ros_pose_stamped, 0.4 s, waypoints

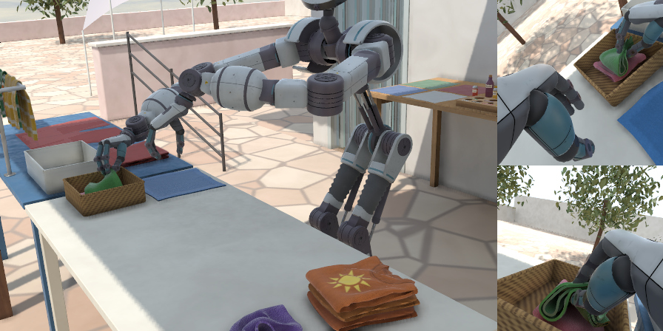R 1017 -169 102, 40 51 -76, 84 13 53, 5, tips 19 42 154, 27 67 154, 5 68 155. L 872 50 195, -5 1 -100, -97 22 5, 57, tips 21 -19 153, 30 -96 155, 6 -97 155. Base. Camera 1638 1887 747, -48 -82 -30, -85 52 -5
right_pose: {position: {x: 1.0170, y: -0.1691, z: 0.1016}, orientation: {x: 0.561, y: 0.753, z: 0.344, w: 0.011}}
right_gripper: {position: 0.0054}
right_thumb: {thumb_x: 0.0193, thumb_y: 0.0419, thumb_z: 0.1536}
right_index: {index_x: 0.0274, index_y: 0.0675, index_z: 0.1543}
right_middle: {middle_x: 0.0054, middle_y: 0.0679, middle_z: 0.1547}
left_pose: {position: {x: 0.8720, y: 0.0504, z: 0.1950}, orientation: {x: 0.625, y: -0.780, z: -0.019, w: 0.017}}
left_gripper: {position: 0.0566}
left_thumb: {thumb_x: 0.0211, thumb_y: -0.0194, thumb_z: 0.1534}
left_index: {index_x: 0.0298, index_y: -0.0963, index_z: 0.1547}
left_middle: {middle_x: 0.0058, middle_y: -0.0966, middle_z: 0.1547}
base: {forward: 0.0000, left: 0.0000, turn_left: 0.000}

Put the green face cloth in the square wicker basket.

right_pose: {position: {x: 1.0109, y: -0.1878, z: 0.0893}, orientation: {x: 0.558, y: 0.780, z: 0.283, w: 0.006}}
right_gripper: {position: 0.0000}
right_thumb: {thumb_x: 0.0261, thumb_y: 0.0807, thumb_z: 0.1370}
right_index: {index_x: 0.0289, index_y: 0.0448, index_z: 0.1440}
right_middle: {middle_x: 0.0066, middle_y: 0.0544, middle_z: 0.1482}
left_pose: {position: {x: 0.8721, y: 0.0503, z: 0.1950}, orientation: {x: 0.625, y: -0.780, z: -0.019, w: 0.017}}
left_gripper: {position: 0.0564}
left_thumb: {thumb_x: 0.0211, thumb_y: -0.0195, thumb_z: 0.1534}
left_index: {index_x: 0.0299, index_y: -0.0965, index_z: 0.1549}
left_middle: {middle_x: 0.0060, middle_y: -0.0970, middle_z: 0.1541}
base: {forward: 0.0001, left: 0.0000, turn_left: 0.000}
